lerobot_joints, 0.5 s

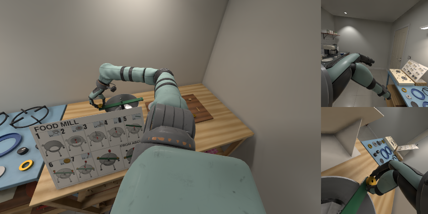R joints 11 81 -10 85 125 -70 -24, 431 -499 170, -1 0 -100, 81 58 -1, 20, tips 11 21 104, 18 54 106, 3 53 105. L joints 29 123 18 133 -121 70 -72, 389 249 586, 70 -47 -54, -67 -69 -27, 81, tips 13 10 103, 18 -89 104, 3 -89 105. Torso joints 350. Base. Head -80 43. Camera 22 -82 626, 10 -72 -69, -98 -17 3
{"right_j1.pos": 10.9, "right_j2.pos": 81.0, "right_j3.pos": -10.2, "right_j4.pos": 84.9, "right_j5.pos": 124.8, "right_j6.pos": -69.8, "right_j7.pos": -23.8, "right_grip.pos": 25, "right_thumb_x.pos": 11.3, "right_thumb_y.pos": 20.9, "right_thumb_z.pos": 104.3, "right_index_x.pos": 18.5, "right_index_y.pos": 54.1, "right_index_z.pos": 105.9, "right_middle_x.pos": 3.3, "right_middle_y.pos": 53.2, "right_middle_z.pos": 105.0, "left_j1.pos": 29.1, "left_j2.pos": 122.9, "left_j3.pos": 18.1, "left_j4.pos": 132.5, "left_j5.pos": -120.9, "left_j6.pos": 69.6, "left_j7.pos": -72.3, "left_grip.pos": 100, "left_thumb_x.pos": 12.7, "left_thumb_y.pos": 10.3, "left_thumb_z.pos": 103.3, "left_index_x.pos": 17.8, "left_index_y.pos": -89.0, "left_index_z.pos": 104.3, "left_middle_x.pos": 3.4, "left_middle_y.pos": -89.5, "left_middle_z.pos": 105.3, "t1.pos": 350.5, "forward.pos": 0.0, "left.pos": 0.0, "turn_left.pos": 0.0, "pan.pos": -80.0, "tilt.pos": 43.2}

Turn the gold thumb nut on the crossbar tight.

{"right_j1.pos": 10.2, "right_j2.pos": 90.3, "right_j3.pos": -20.1, "right_j4.pos": 107.1, "right_j5.pos": 72.9, "right_j6.pos": -64.1, "right_j7.pos": 75.9, "right_grip.pos": 7, "right_thumb_x.pos": 13.6, "right_thumb_y.pos": 30.0, "right_thumb_z.pos": 102.4, "right_index_x.pos": 17.5, "right_index_y.pos": 44.3, "right_index_z.pos": 103.0, "right_middle_x.pos": 3.4, "right_middle_y.pos": 50.3, "right_middle_z.pos": 104.1, "left_j1.pos": 29.1, "left_j2.pos": 122.8, "left_j3.pos": 18.0, "left_j4.pos": 132.5, "left_j5.pos": -121.0, "left_j6.pos": 69.7, "left_j7.pos": -72.3, "left_grip.pos": 100, "left_thumb_x.pos": 12.7, "left_thumb_y.pos": 10.2, "left_thumb_z.pos": 103.3, "left_index_x.pos": 17.8, "left_index_y.pos": -89.0, "left_index_z.pos": 104.3, "left_middle_x.pos": 3.4, "left_middle_y.pos": -89.5, "left_middle_z.pos": 105.3, "t1.pos": 350.5, "forward.pos": 0.0, "left.pos": 0.0, "turn_left.pos": 0.0, "pan.pos": -80.0, "tilt.pos": 43.2}
